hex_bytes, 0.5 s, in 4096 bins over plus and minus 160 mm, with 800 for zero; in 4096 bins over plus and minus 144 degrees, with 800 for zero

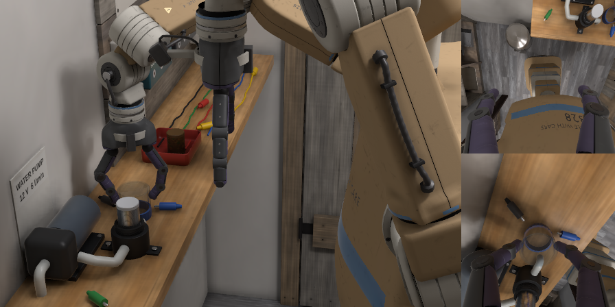R -181 662 1185, 0 100 0, 98 0 22, 50, tips 0 -33 146, 0 34 146. L -14 422 872, 0 100 0, 6 0 100, 126, tips 0 75 146, 0 -74 147. Base. Camera 707, -1 44 90, 100 1 0

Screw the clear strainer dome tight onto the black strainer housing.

7B37F441C7FC8035F7B73800800800800800800800802800800800800000800800800800800800800800800
